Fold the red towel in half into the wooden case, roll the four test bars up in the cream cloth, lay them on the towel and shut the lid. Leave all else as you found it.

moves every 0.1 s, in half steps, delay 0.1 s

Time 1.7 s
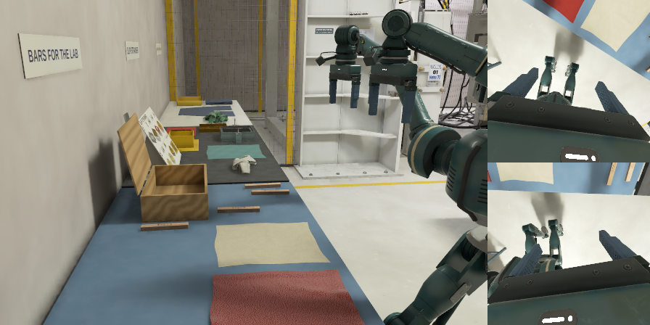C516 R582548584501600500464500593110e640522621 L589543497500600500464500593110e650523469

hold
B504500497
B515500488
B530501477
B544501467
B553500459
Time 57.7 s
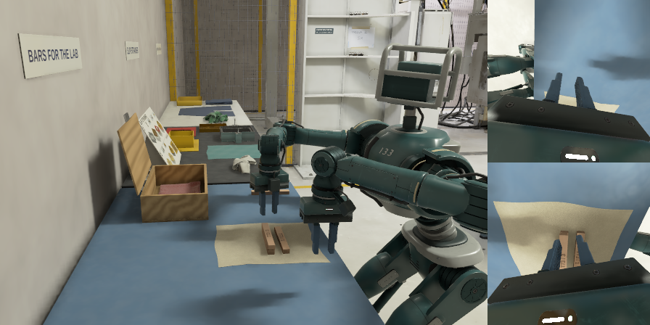C516 R521626544500600500593500536029e538577620 L548616465500600500400500490026e607568419

R506500601501456498500e533498595
R506502601501456498503
R508502601500456500500
R508502603500456500500
R507502605502456500500
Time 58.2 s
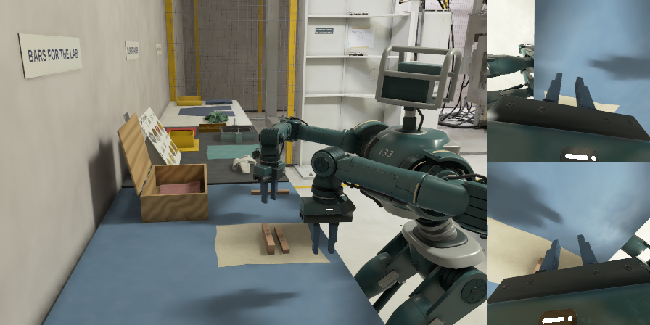C516 R523626575499600500567501574035e547579646 L548616464500600500401500490026e607569419

R506502603502454500504
R508502601501454498500
R508502603501456498500
R509502605502456500500e572504559
R508500603502456500503e572498551
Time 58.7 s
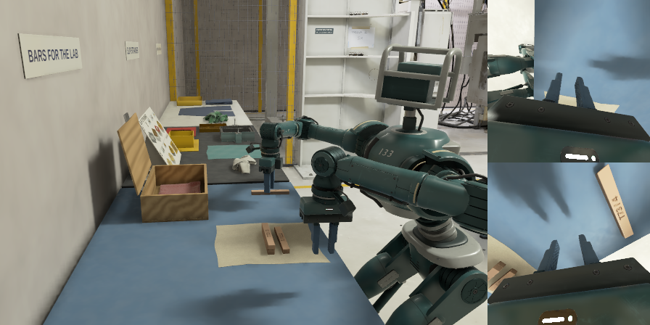C516 R525627603500600500531500595039e564582667 L548616465500600500401500490026e607569419

R506500601502454500500
R506502595500458500500
R504502559500474500500
R501500520
hold
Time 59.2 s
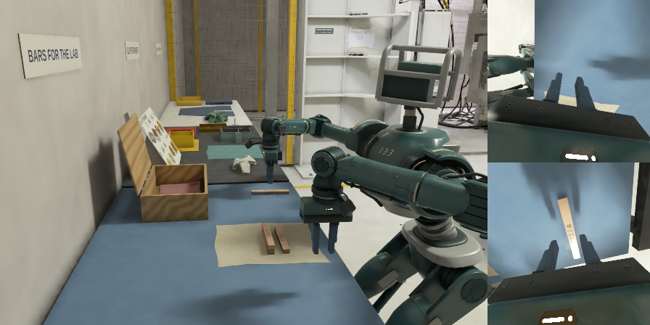C516 R526627628500600499495501600042e582583678 L548616465500600500400500490026e607568419

hold
R501520504
R502542508500498500500
R504546507
R503540505500498500500
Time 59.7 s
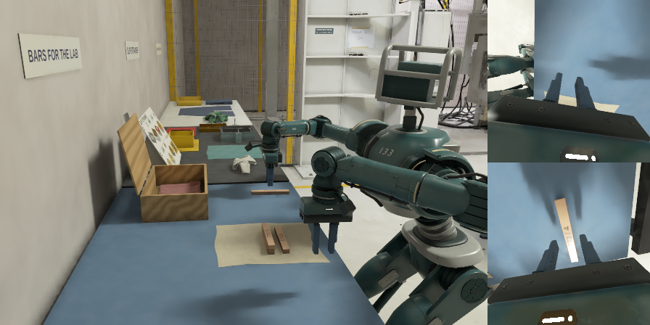C516 R526632629500600500494500600042e583584678 L548616465500600500401500490026e607568419

R501536504
R499530502
R500518500
hold
hold
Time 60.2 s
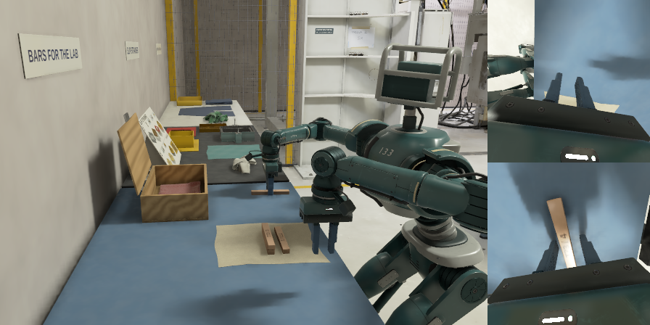C516 R527640629500600500493500600042e584586679 L548616465500600500400500490026e607568419

R500500500500500500460
R500500500500500500460
R500500500500500500462
hold
hold
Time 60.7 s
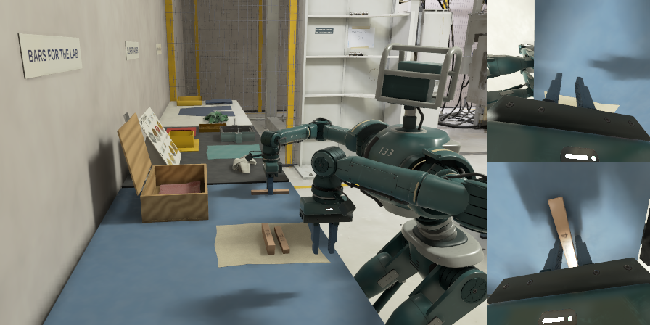C516 R527640629500600500493500600020e584586679 L548616465500600500401500490026e607568419

hold
R500496500
R500474500
R500448500
R500436500
R500442500
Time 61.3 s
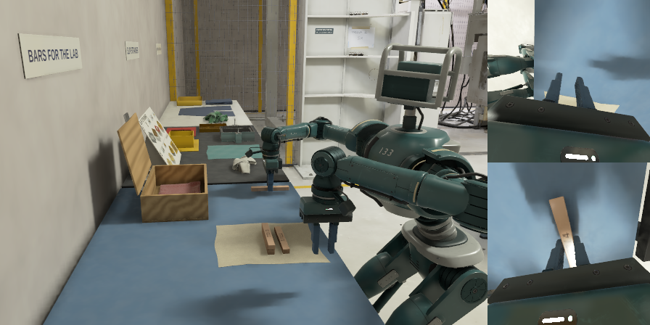C516 R527637629500600500493500600019e584585679 L548616465500600500401500490026e607568419

R500464500
hold
hold
hold
hold
R501498452500520500500
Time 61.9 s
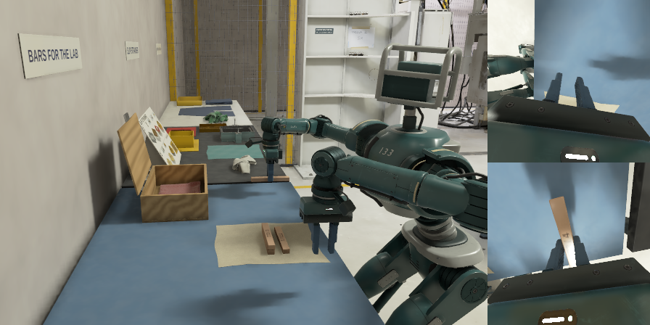C516 R527627629500600500493500600019e583583678 L548616465500600500401500490026e607568419

R502498405500540500500e442490471
R502498388502546500500e427488460
R503498390500546500500e427488454
R503500390498548500500
R504498388498550500500
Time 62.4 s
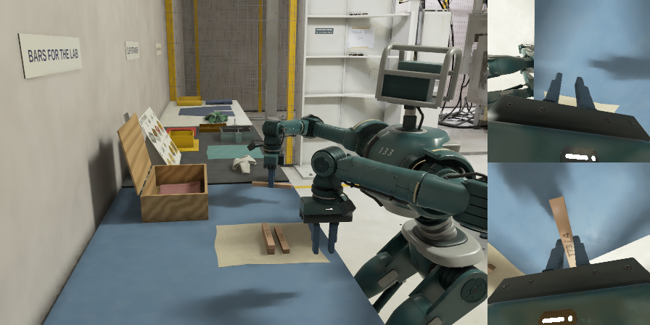C516 R528627608500600501525499597019e568581670 L548616465500600500401500490026e607568419

R504498388498548500500
R503498390498548500500
R503498392498548500500
R503498390499548502500
R503498390500548502500
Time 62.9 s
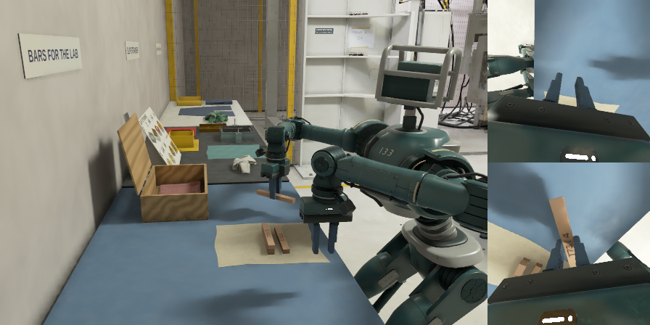C516 R529626578501600500565499576019e549579649 L548616465500600500401500490026e607568419

R503498390500548500500e458482401
R503498390498548500500
R503498390499548502500
R503500394499546502500
R502504399498544500500
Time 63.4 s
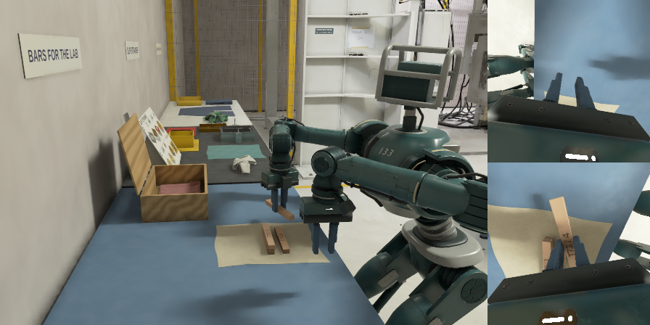C516 R530626548500600501592499540019e538576622 L548616465500600500401500490026e607568419

R502512415498538500500
R501522436498530500500
R499530461498518500500
R499536480498508500500
R500536492
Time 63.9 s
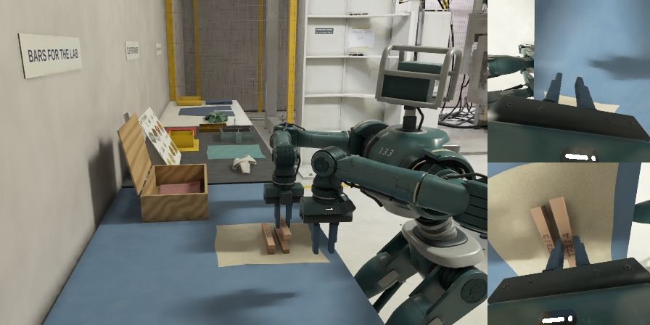C516 R531630527500600501600500510019e537577602 L548616464500600500400500490026e607568419

R500532498500502502510
R500520500500502500507
R500506500500500500500
hold
hold
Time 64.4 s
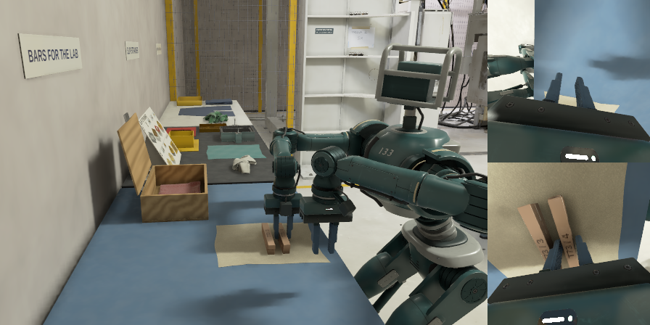C516 R531637526500600500600500508026e537581601 L548616465500600500400500490026e607568419

hold
R500480500
R498464500500500500515
R494470501
R490488500500500500526
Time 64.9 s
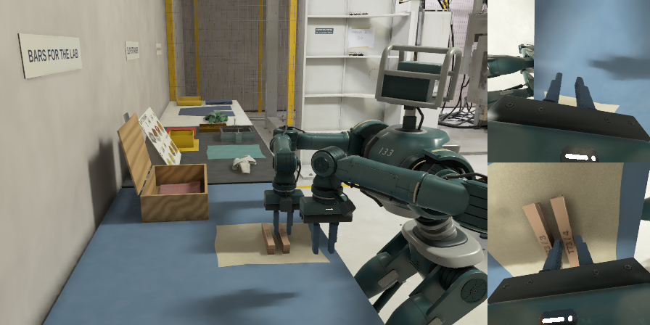C516 R531633526500600500600500508031e537579601 L548616465500600500401500490026e607568419

R485496499
R485498497500500500523
R487498499
R489502498500500500513
R490510500
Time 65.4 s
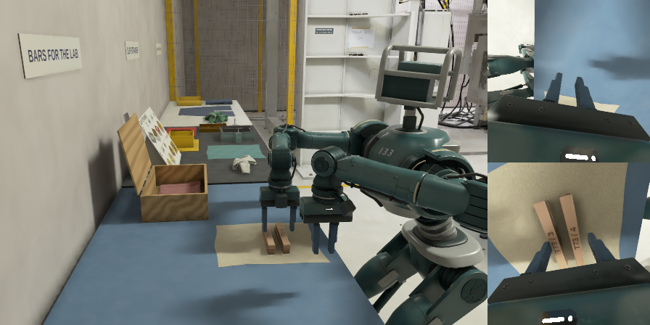C516 R527631526500600500600500508072e537578600 L548616465500600500401500490026e607568419

R492520500
R496528499
R500534498
R500534500
R500530500
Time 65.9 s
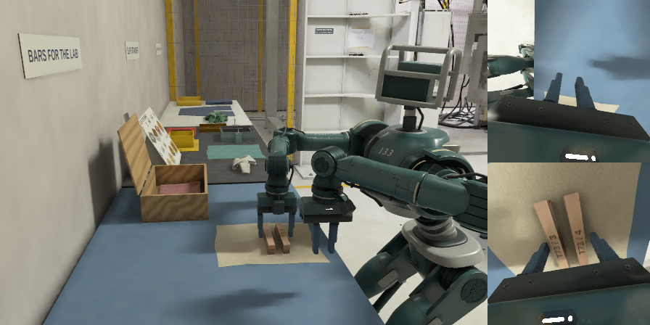C516 R526637525500600500600500508078e537581600 L548616465500600500401500490026e607568419

R500518500
hold
hold
R500504502500500500490
R500504500500500500490
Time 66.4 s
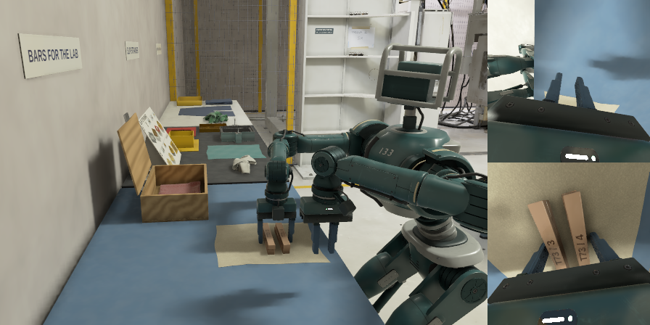C516 R526641525500600500600500508078e537583600 L548616465500600500400500490026e607568419

R498504500500500502490
R498504500500500502490
R498504500500500502490
R498504500500500502490
R498504500500500502490
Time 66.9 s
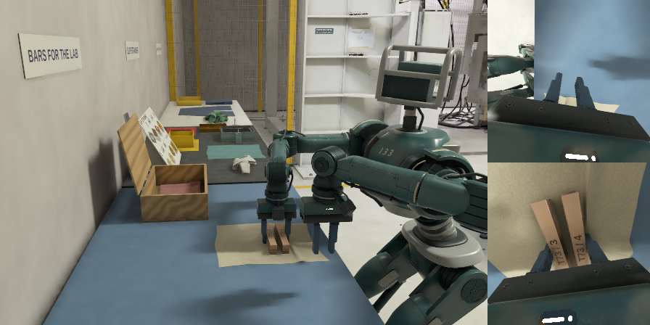C516 R526641525500600500600500508056e537583600 L548616465500600500401500490026e607568419

R499504502500500500490
R499504502500500500490
hold
R500504500
R500504500500500502495
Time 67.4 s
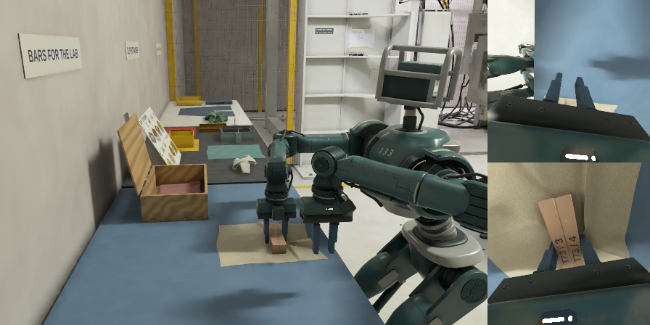C516 R526641525500600500600500508040e537583600 L548616465500600500401500490026e607568419

hold
hold
hold
R500504502500500500512
hold
hold
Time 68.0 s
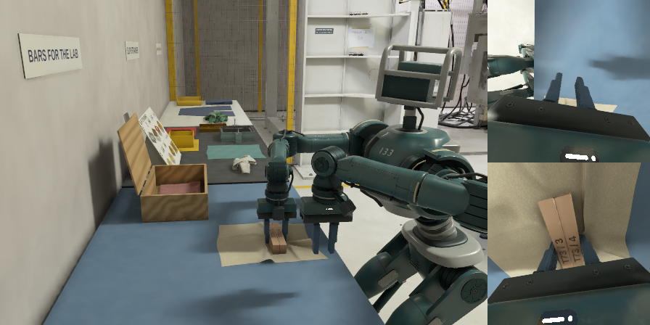C516 R526641525500600500600500509040e537583600 L548616465500600500401500490026e607568419

hold
R500498500
R500474500
R500452502500498500500 L500500502500504500500
R506450507500490500500 L502502508500510500500
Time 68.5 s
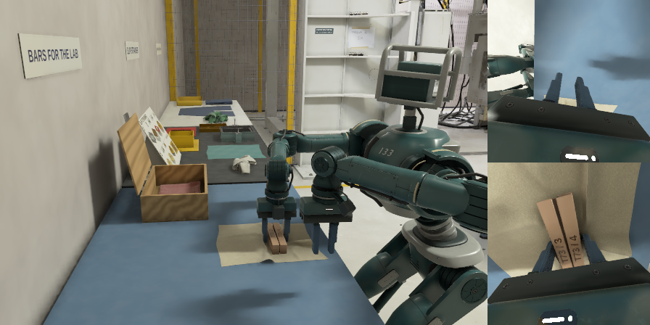C516 R526638526500600500600500509052e537582600 L548616465500600500401500490026e607568419

R512458514502480500496 L504504518500520500500
R519470520502468500500 L507508527500532500500
R524482525500458500495 L508510535500542500500
R530492532500450500500 L510512543500552500500
R533498535500444500496 L511512547500558500500
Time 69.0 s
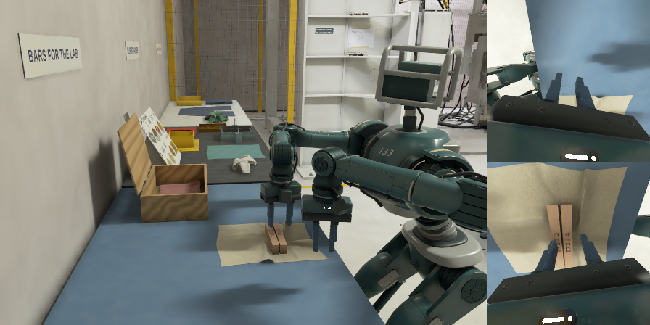C516 R529629530500600500595500531045e537577605 L549618470500600500401500514026e605568420

R533498535502442500500 L512512549500558500500e474486512
R534498537501442498497 L512512549500558500500e474484512
R534498537501442498500 L512514549500558500500e471484515
R533500535502442500496 L512514549500558500500e469490516
R535500535500442500500 L512514549500558500500
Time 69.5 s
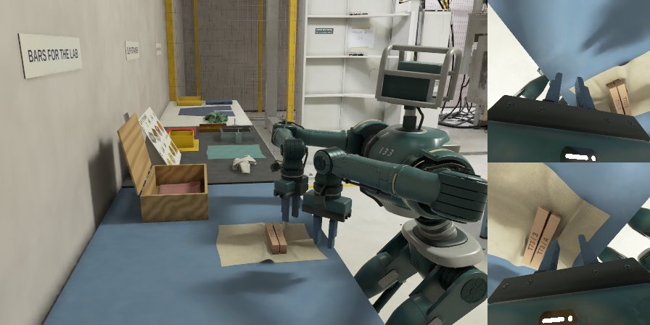C516 R538628539500600500569500572038e537577615 L552621482500600500419500559026e598564423

R536498537500442498496 L512512549500558500500
R534498537501442498500 L512512549500558500500
R533500535502444500496 L511512547500558500500
R533500535502442500500 L513514546500560500500e463490525
R530498532500450500500 L510512543500552500500
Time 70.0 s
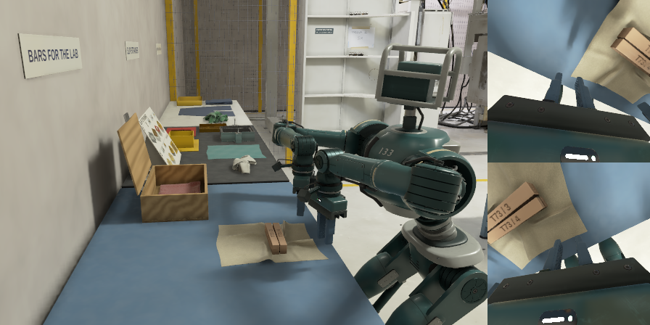C516 R548627550500600500515500599026e539579624 L555625496500600500468500595026e588563429

R517498519500472500500 L506506523500528500500
L501502506
hold
L500500500
R500506500 L499506502
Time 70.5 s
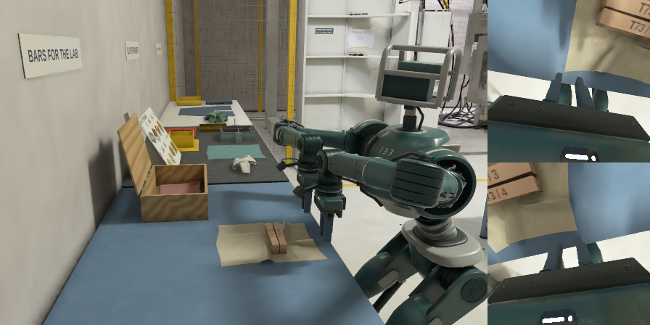C516 R552627554500600500492500600026e540579628 L557626502500600500492500600026e583562432

R497524497 L498524509
R493538496 L495542515
R493542496 L494548518
R495540495 L495542515
R495534495 L496536511
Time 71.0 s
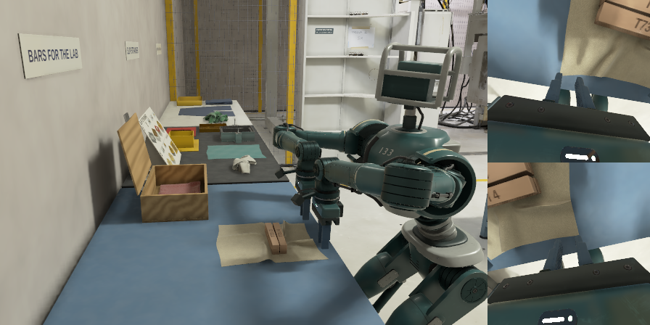C516 R551633553500600500492500600026e539583628 L556632504500600500492500600026e578564435

R496530499 L498530507
R498524500 L499526502
R500518498500500500493 L500520502500500500492
R501512496 L501510504
R501512494502500500490 L499510506502502500490
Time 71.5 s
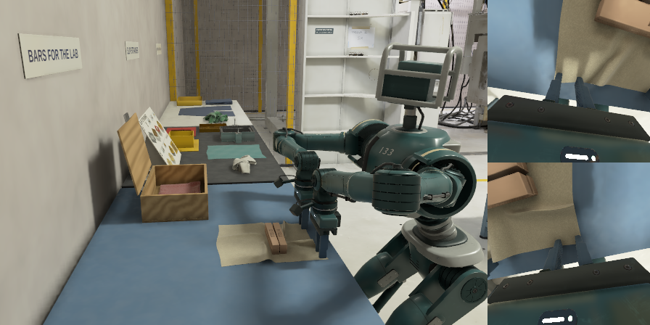C516 R550640553499600500492500600022e539586627 L555641507499600499491500600022e575567436

R501512494 L500510508e494496510
R501512494500500498494 L500510508500500498494e492496508
R500512492 L500510508
R501512494 L499510506
L501510504502500500500
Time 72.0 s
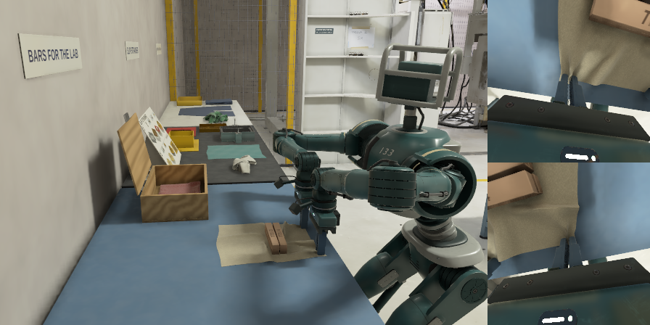C516 R550640551500600500492500600005e539587625 L555641509500600499492501600006e573566438

hold
hold
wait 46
R498508500 L498506499
R490494500 L489494490
R482480500500500500495 L482478484502500500490
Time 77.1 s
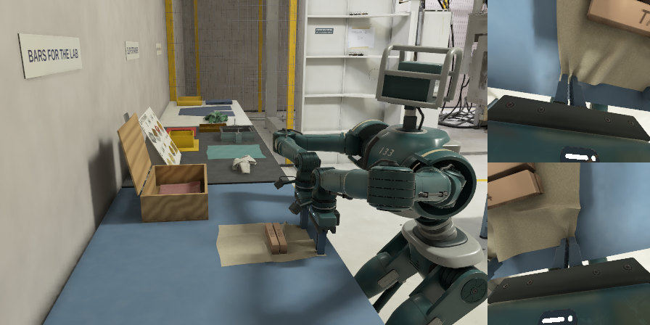C516 R550640550500600500492500600004e539587625 L555641509499600500492500600006e573566439

R478468501 L481468482500500500500
R482468502 L484470485
R490482500 L490484492
L495494497
hold
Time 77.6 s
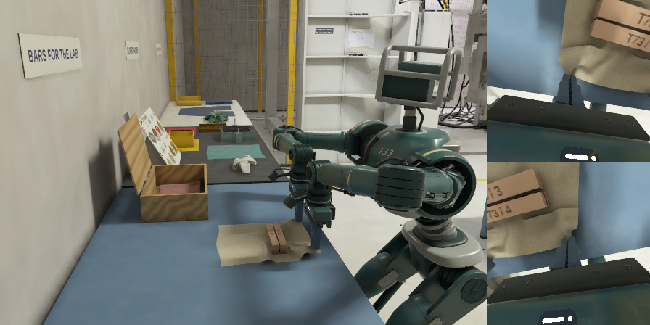C516 R545634551500600500492500600002e539583626 L551635505500600500492500600002e577565436

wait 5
L500502500
hold
L500502500
hold
hold
hold
R485488499e500488502 L481488498
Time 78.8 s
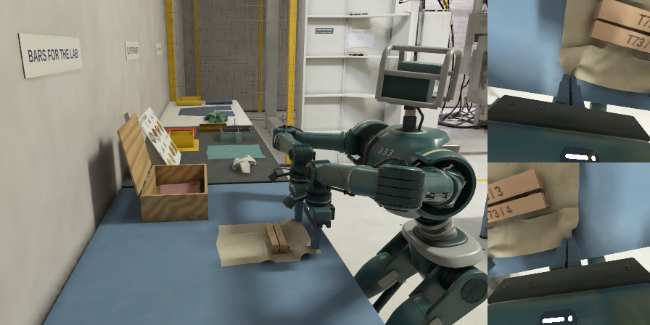C516 R545634550500600500492500600002e539583625 L551635505500600500492500600002e577565436

R469476499e501480496 L465476498
R461474499 L456474498e494488510
R460478497 L454478497
R456482496 L452482495
R454490497 L452490495
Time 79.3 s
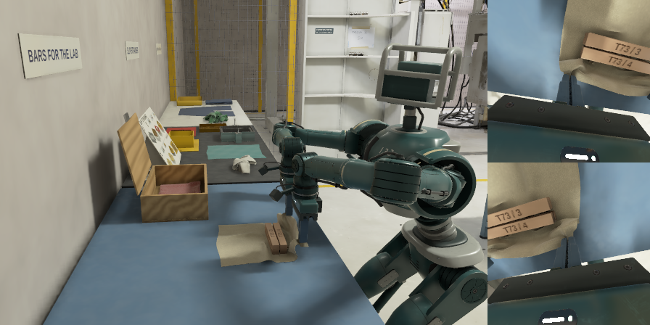C516 R537629550500600500492500600002e539579625 L541629504500600500492500600002e575563438

R454498497 L452498497
R456508496 L456508498
R460520497 L460520497
R467524498 L466524496
R481516498 L481516498
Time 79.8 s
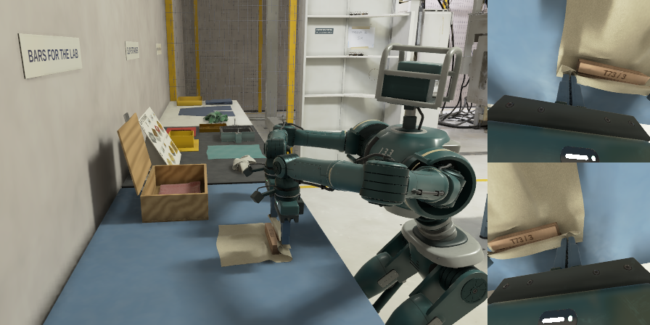C516 R525631549500600500492500600002e538580623 L529631503500600500492500600002e571565442

hold
hold
hold
hold
R499500504502500500510 L499500496500500500510
R496500509502500500523 L498500490500500500522
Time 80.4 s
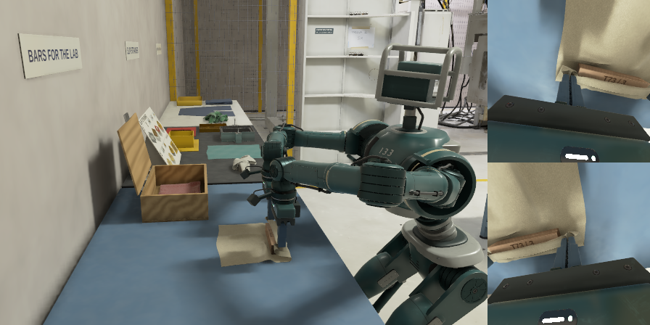C516 R523632549500600500492500600002e538581623 L527632503500600500492500600002e570566442

R495500512500500500500 L497500488
R494498510500500500513 L496498491500500500510
R484490504 L484490494
R469482499 L468482495
R452480497 L452480497e484490520
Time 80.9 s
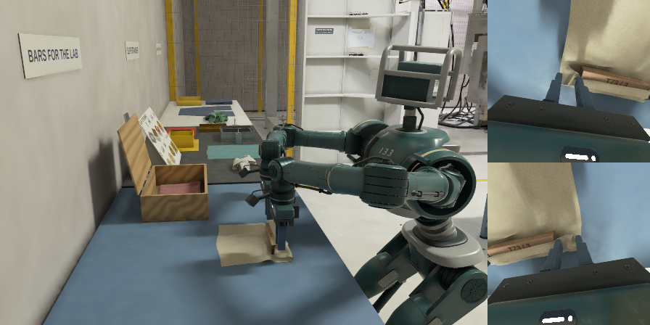C516 R521631551500600501492499600026e538581624 L525631501500600500492500600026e570566441

R440484498 L441484496e480490527
R427488497 L426490493
R419494497 L416494493
R411494497 L410494495
R409494497 L410494493
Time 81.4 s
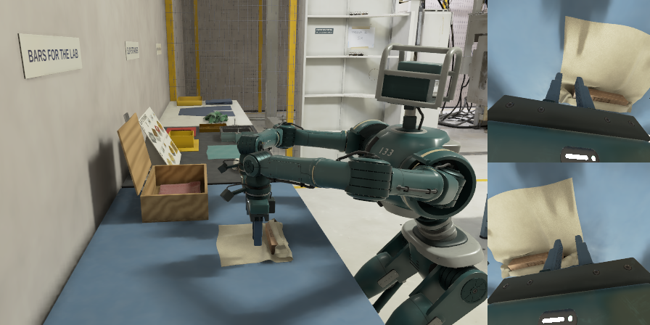C516 R504627550500600501492499600026e537579616 L508627499500600500492500600026e564565450

R411494497 L412496492
R415496498 L416496493
R446498498 L446498497
R479498499
hold
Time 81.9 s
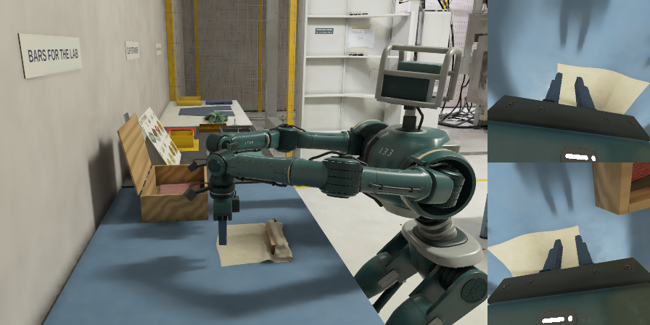C516 R482626549501600500492500600026e537578599 L486626498500600500492500600026e554569465

hold
hold
hold
hold
L498500499
hold
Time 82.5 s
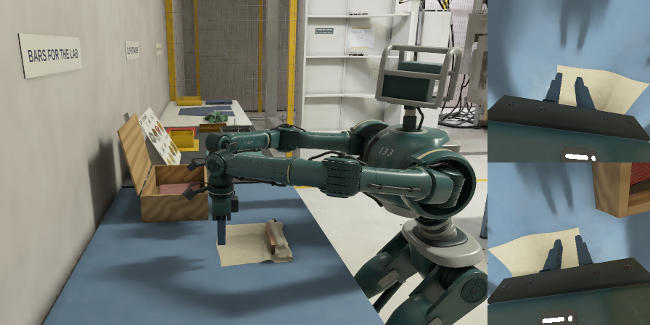C516 R482626549500600501492499600026e537578599 L486626497500600500492500600026e554569465

hold
hold
R504522499 L504522499
R508544498 L506544499
R508552500 L506550499
R506546501 L506544501
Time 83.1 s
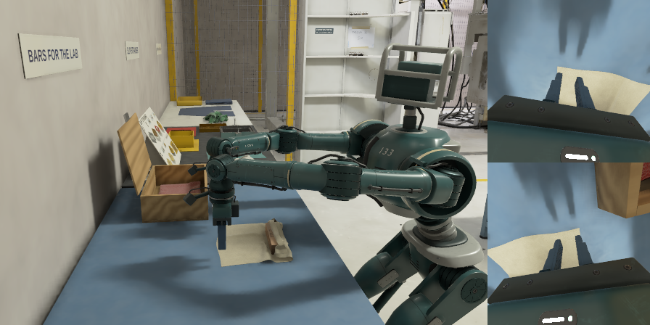C516 R483631549500600501492499600026e537580600 L487631497500600500492500600026e554571464

R504538501 L506538499
R502532500 L501532498
R502524500 L500524500
R502520500500500500493 L500518502500500500493
R501512496 L501512504
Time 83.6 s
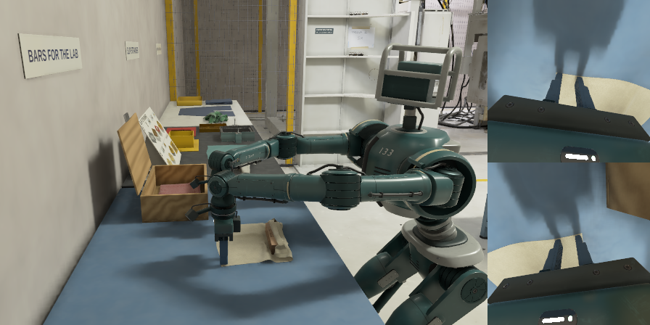C516 R484640549500600501492499600026e537585602 L488641497500600500492500600026e554576463

R501508494500500500490 L499508506500500500490
R501508494 L500508508501500498491
R499508494500500498494 L499510506501500498495
R500508492 L500508508
R501508494 L500508508
